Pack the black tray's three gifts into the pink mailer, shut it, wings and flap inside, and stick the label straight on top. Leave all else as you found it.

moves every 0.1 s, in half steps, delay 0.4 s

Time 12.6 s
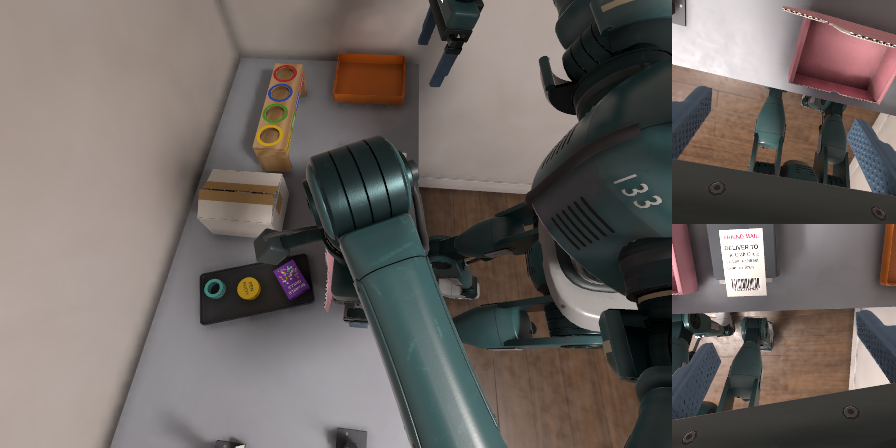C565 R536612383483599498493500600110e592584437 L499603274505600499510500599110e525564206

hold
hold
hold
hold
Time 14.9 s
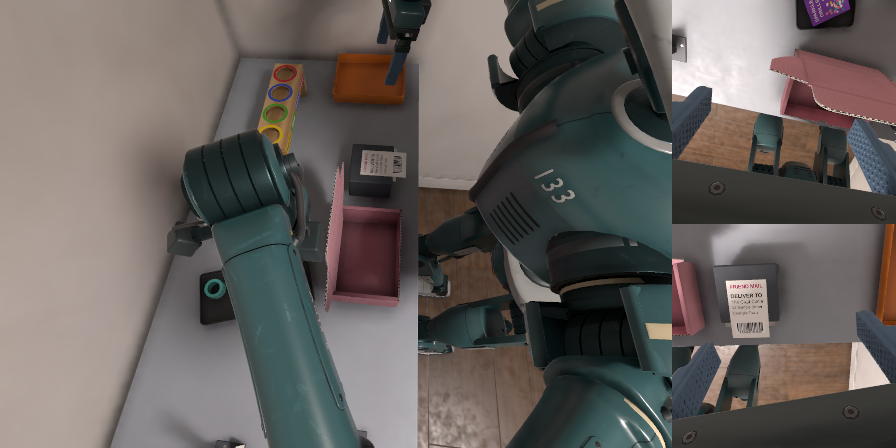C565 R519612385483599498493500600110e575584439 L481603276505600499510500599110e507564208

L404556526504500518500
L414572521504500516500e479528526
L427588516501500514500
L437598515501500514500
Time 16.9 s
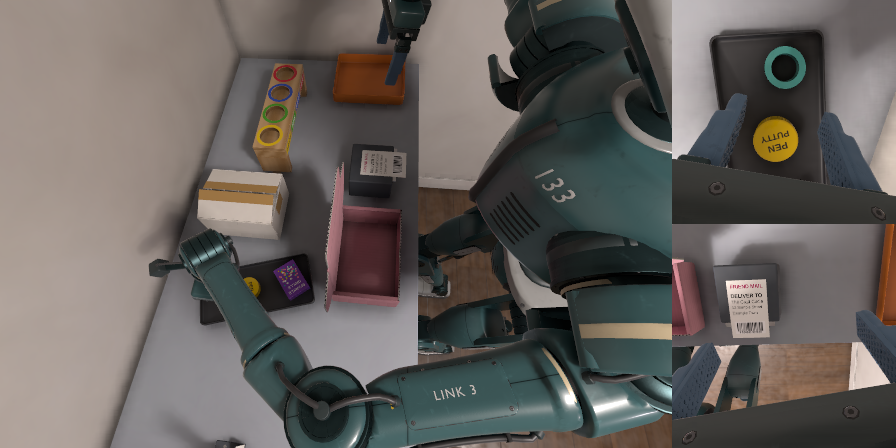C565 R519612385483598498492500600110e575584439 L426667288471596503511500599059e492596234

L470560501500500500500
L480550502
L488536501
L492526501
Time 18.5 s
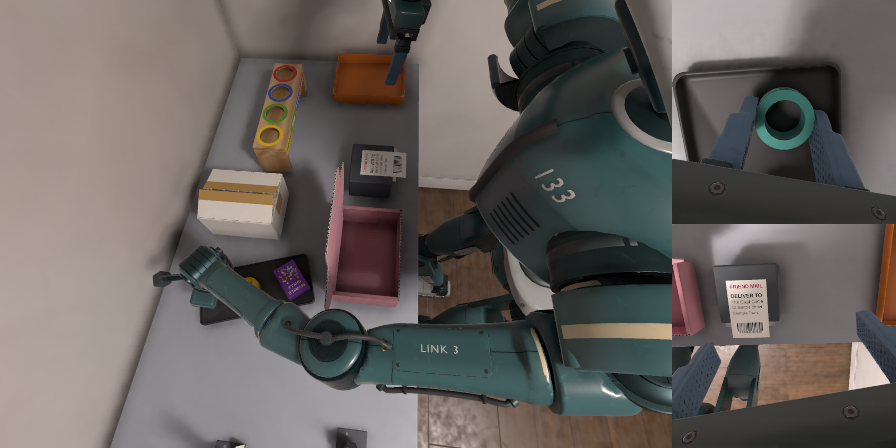C565 R519612385483599498492500600110e575584439 L416686289471596503511500599041e494610251

L504444500
L520414502
L539400506
L555390510500500498500
L564394511
L566394511500500496500
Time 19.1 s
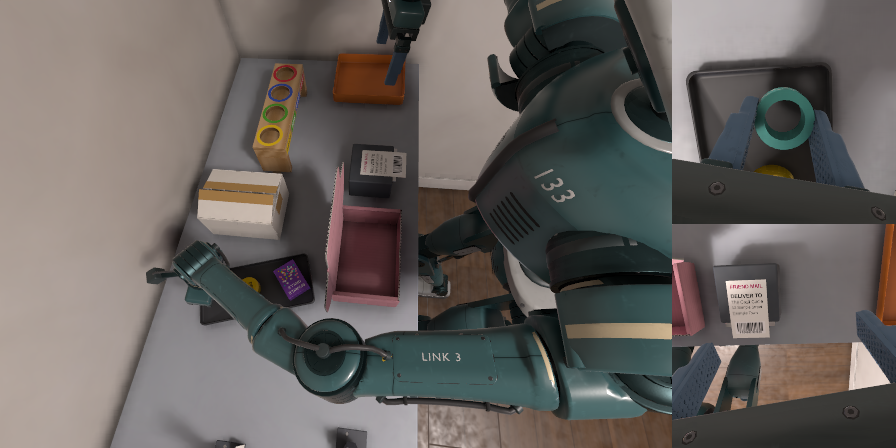C565 R519612385483599498492500600110e575584439 L418676289471596503511500599041e492603244

L566394511e508434465
L568394511498502496500e509434475
L568394511498502496500e512440479
L568396513e512444485
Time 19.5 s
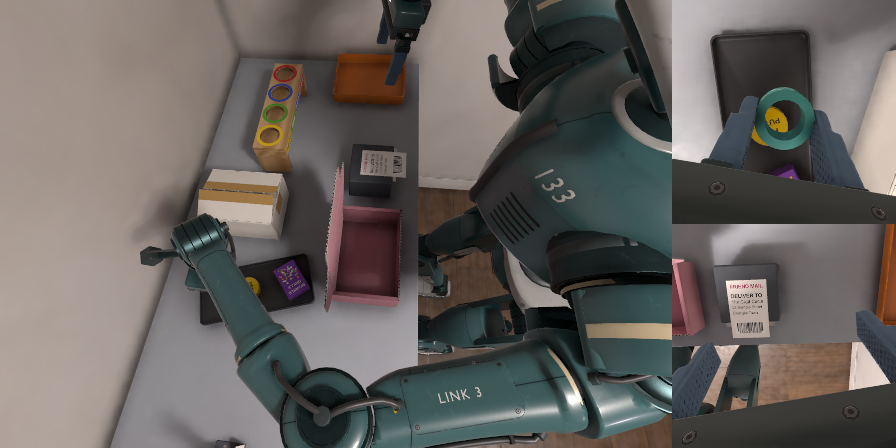C565 R519612385483599498492500600110e575584439 L429656291471596503511500599041e492592234

L568400513500500496500e513446491
L574410516
L582424519500500496500
L593444522
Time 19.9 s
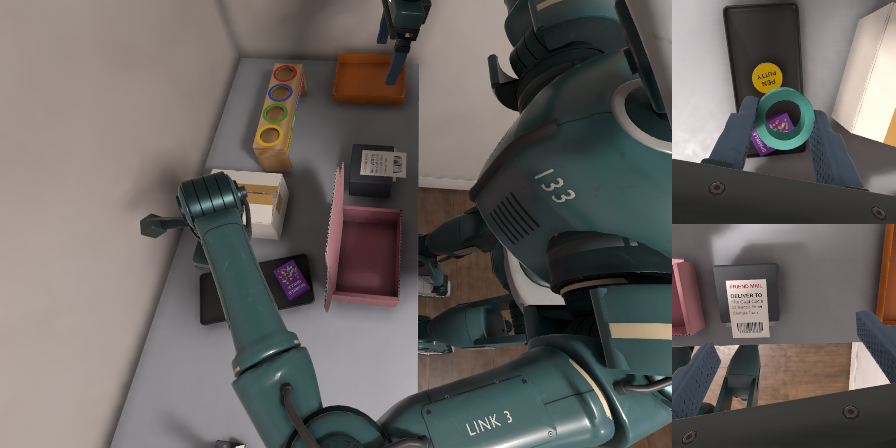C565 R519612385483599498493500600110e575584439 L443633293473596503511500599041e495578227

L601462527500500496500
L610480535
L615494538500502496500
L617500540499502494500e501474532
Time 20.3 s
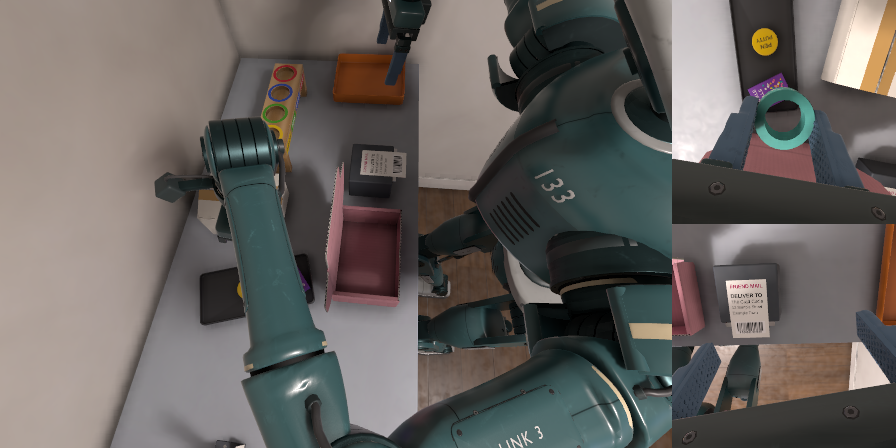C565 R519612385483599498493500600110e575585439 L459615297475597503511500599041e498568225

L617502538
L610512537500500496500
L598526534
L575552526
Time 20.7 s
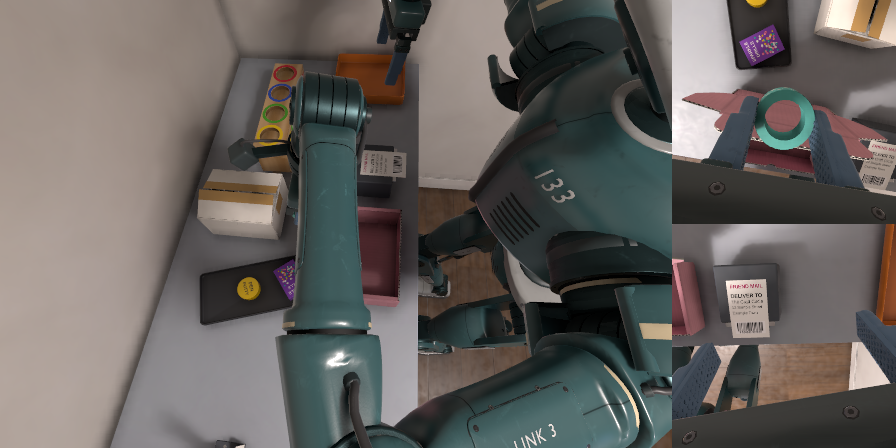C565 R519612385483599498493500600110e575584439 L483611305476597503512500599041e499563227

L552578521
L532602515e482538536
L517614512502500498500e481548532
L513622509
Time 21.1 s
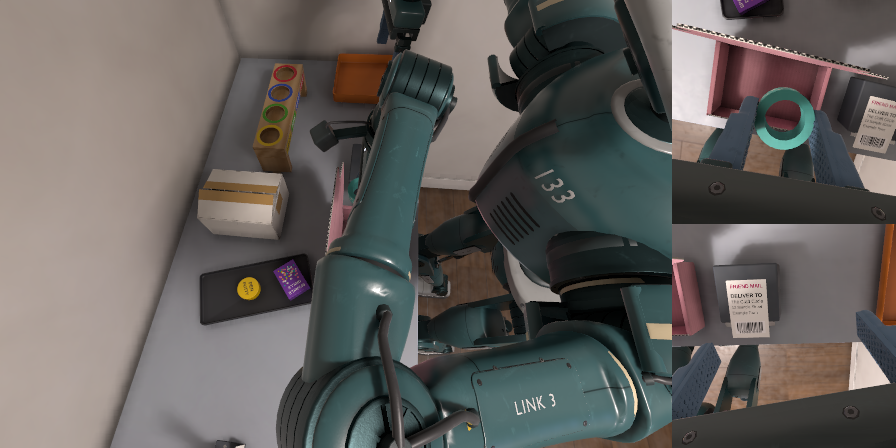C565 R519612385483599498493500600110e575585439 L505615312478598502512500599041e498558237

L513620509
L513622509
L511620509
L511620509
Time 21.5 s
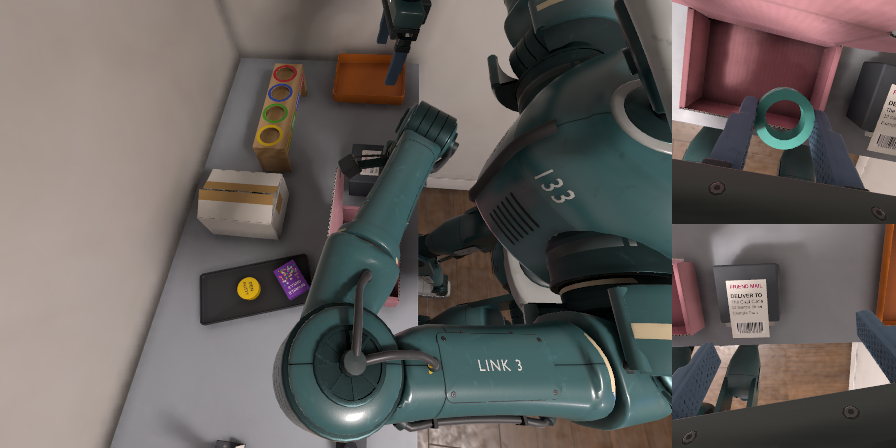C565 R519612385483599498492500600110e575585439 L511638315479598502511500599041e495565245

L513618509
L509596505
L504568502
L500546500
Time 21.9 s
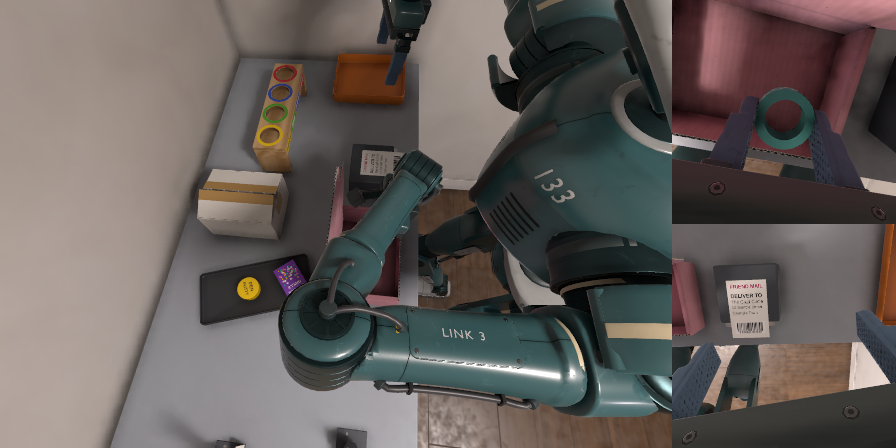C565 R519612385483599498492500600110e575585439 L514664316479598502512500599041e492580253

L500528500500500500514
L500514500
hold
hold
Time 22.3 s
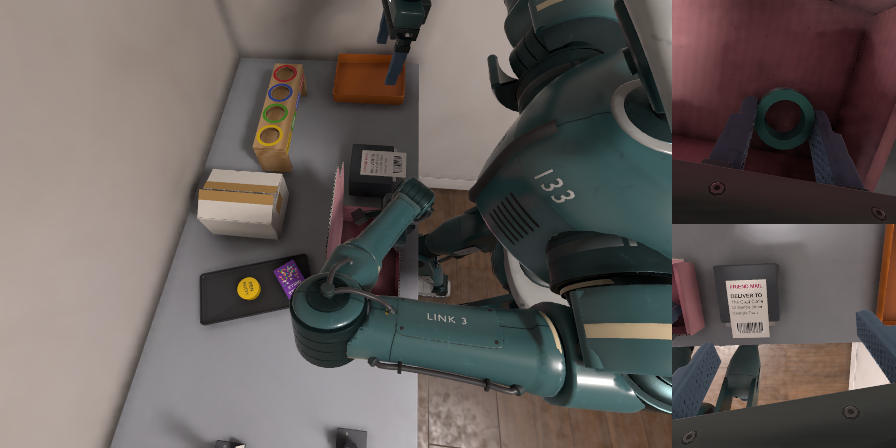C565 R519612385483599498492500600110e575585439 L516683317479598502512500599041e492594259

L500494500
L502472500
L504444500
L502410498500498498500
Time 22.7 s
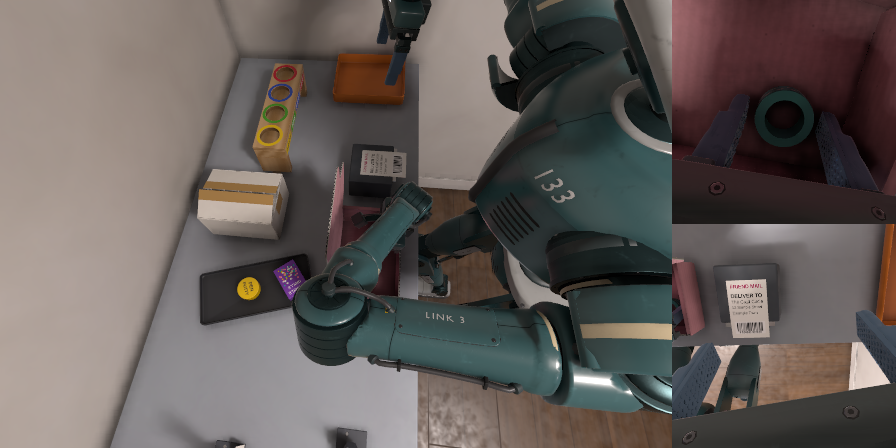C565 R519612385483599498492500600110e575585439 L516686317479598502512500599055e492597259

L495386494
L489372493500498500500
L485372492
L485372490500498500500
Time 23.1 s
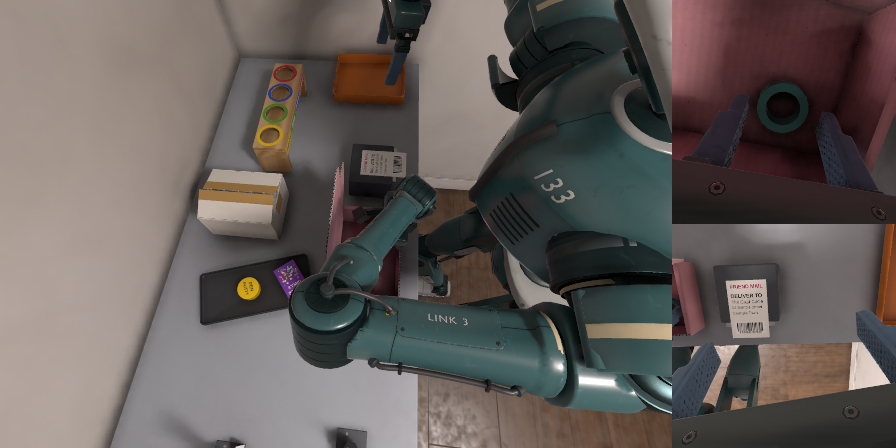C565 R519612385483599498493500600110e575585439 L516678317479598502512500599055e492593259

L485370492498496500500e516422464
L483372492498496500500e521426466
L479378490498496500521
L466392485
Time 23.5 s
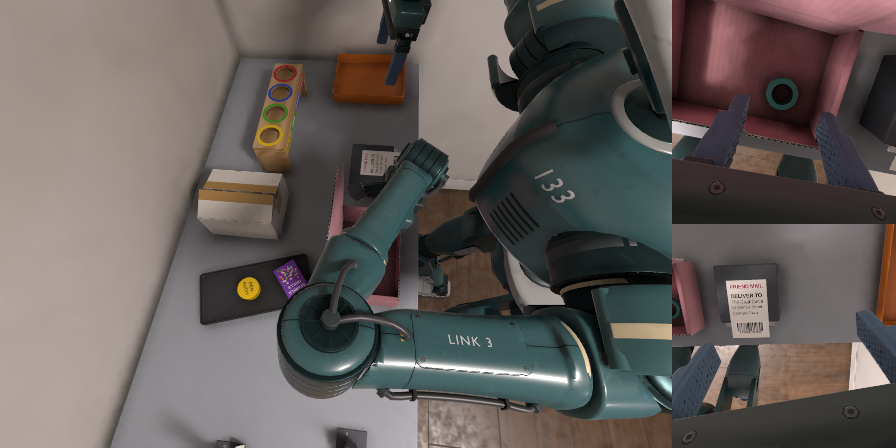C565 R519612385483599498492500600110e575585439 L514651316479598503510500599055e492577252

L450412481500496500500
L429438475500492500500
L410460469500490500500
L394482465500488498500
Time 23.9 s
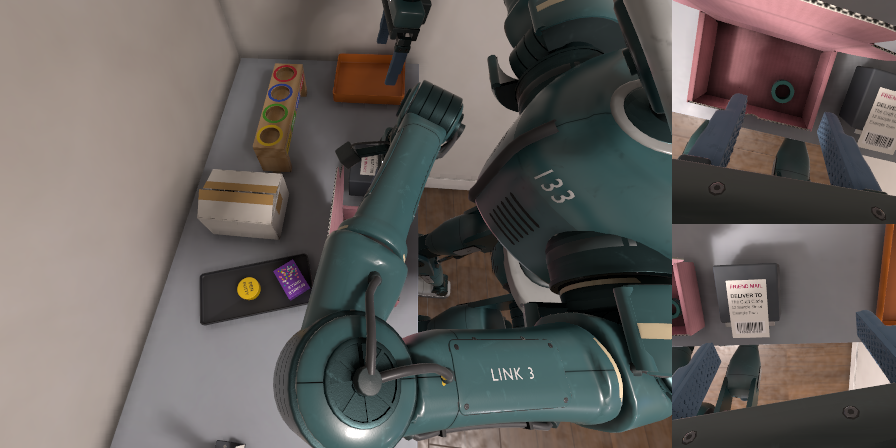C565 R519612385483599498493500600110e575585439 L509624314479598502507500600063e496562244

L381496462500488500500e500516466
L379506460498488500500e499516474
L390518463500488500500
L406542468500490502500
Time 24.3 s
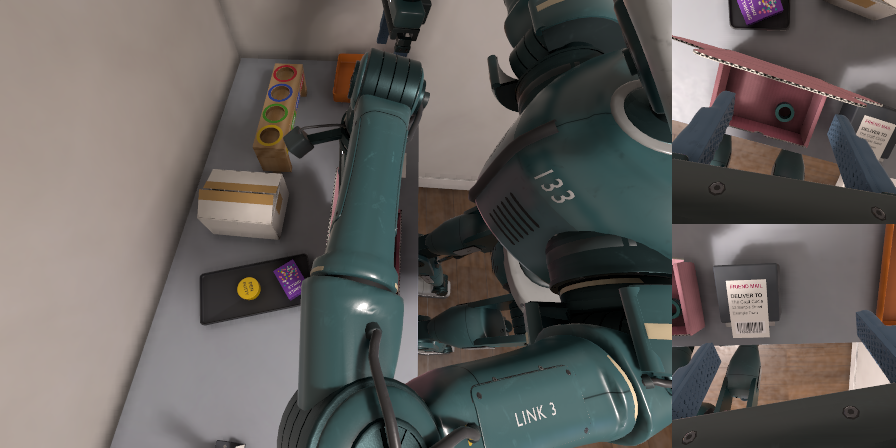C565 R519612385483598498492500600110e575585439 L493612308479598501502499600076e498559234

L421568472500492502500
L437594478500494502500
L450612481500496502500
L456620485500496500500
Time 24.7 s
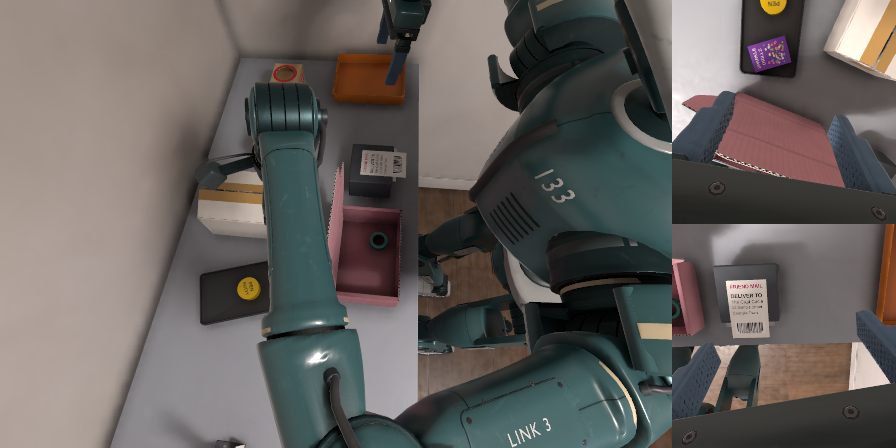C565 R519612385483598498492500600110e575585439 L468614300480598499493500600076e498564228

L456622485500496500500
L458624484500496502500
L460618486500496502500e493554513
L467598489
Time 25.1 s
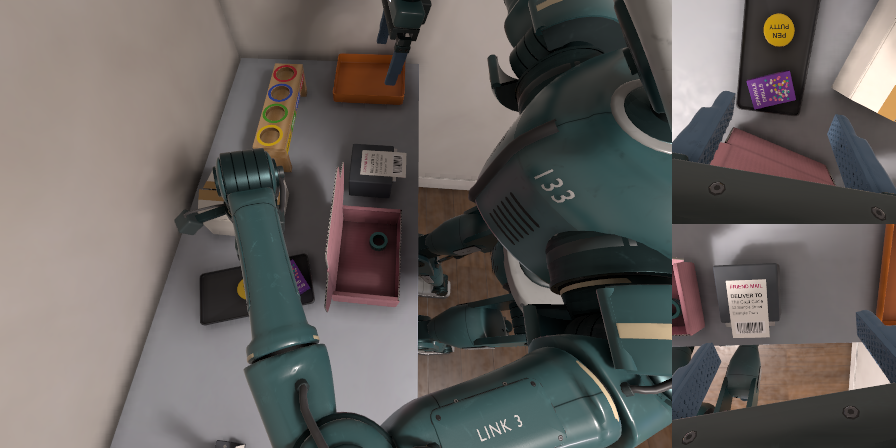C565 R519612385483598498492500600110e575585439 L456635295480598498489500599076e495574226

L477568492502498502500
L490536497
L496512498
L498500500500500500500
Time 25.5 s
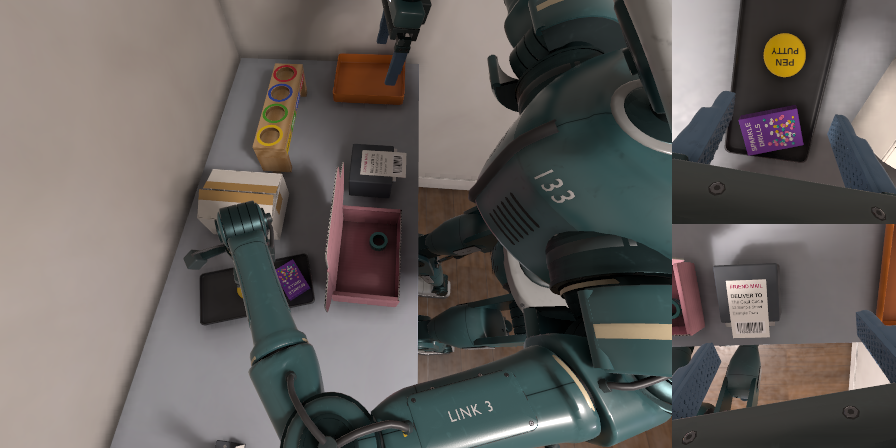C565 R519612385483599498493500600110e575585439 L447660291480598496486501599076e493587228

hold
hold
hold
hold
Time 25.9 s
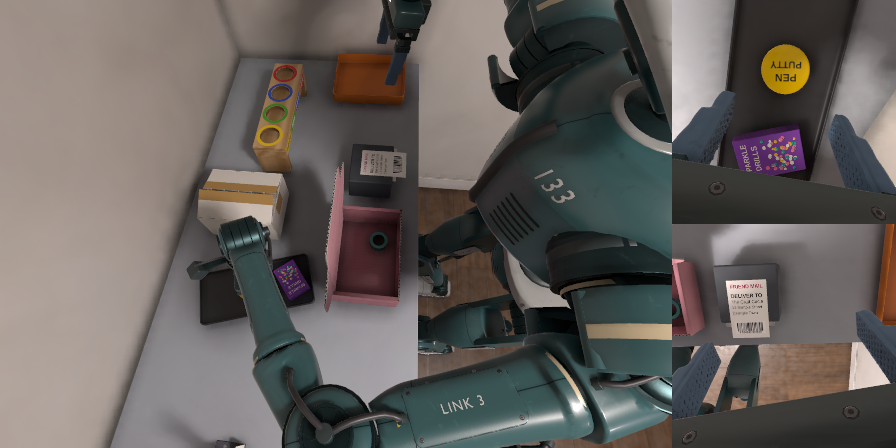C565 R519612385483598498493500600110e575585439 L445667290479598497485500599076e493592230

L502500502
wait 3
L477546496
L459590492
L465598492
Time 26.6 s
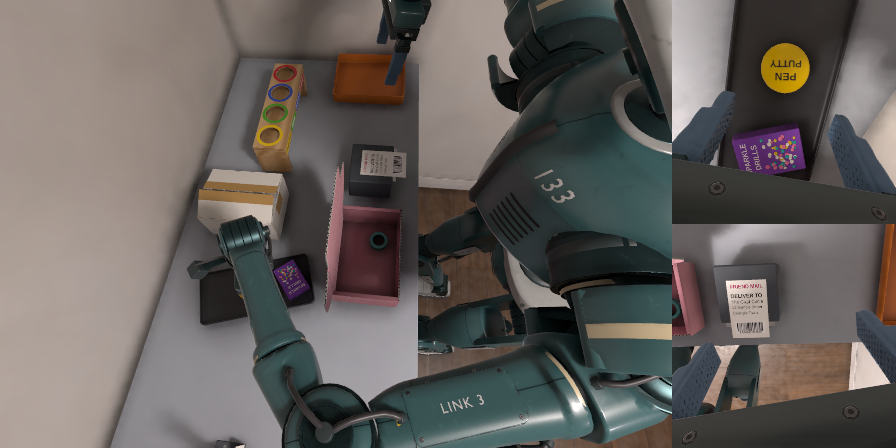C565 R519612385483599498492500600110e575585439 L445667290479598497485500599076e493592230

L479576494500500500469
L492542499
hold
L498500500
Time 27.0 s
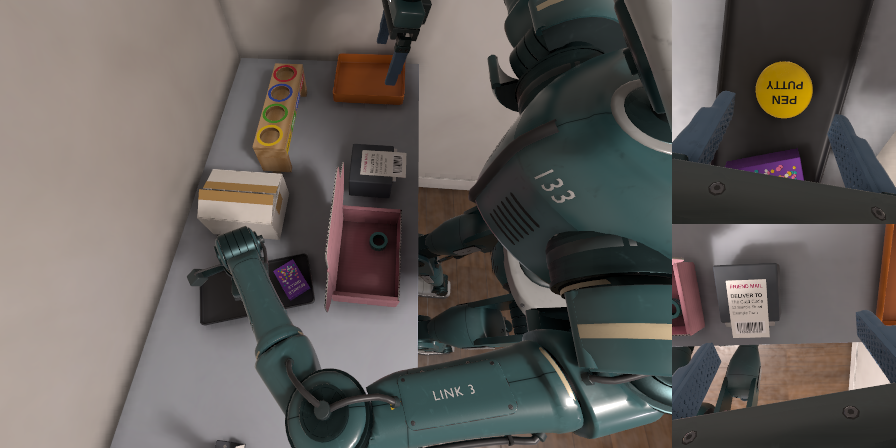C565 R519612385483599498493500600110e575585439 L439679289480598497485500599076e493598233

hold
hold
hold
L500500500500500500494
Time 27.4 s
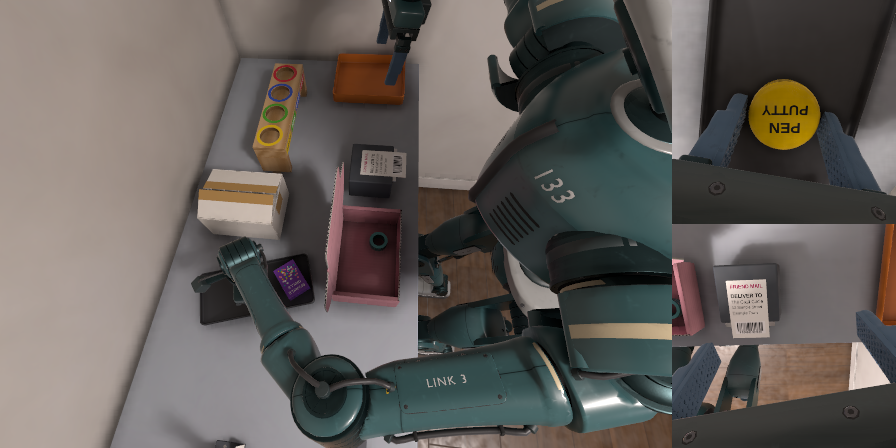C565 R519612385483598498492500600110e575585439 L438686289480598497485500599053e493604237

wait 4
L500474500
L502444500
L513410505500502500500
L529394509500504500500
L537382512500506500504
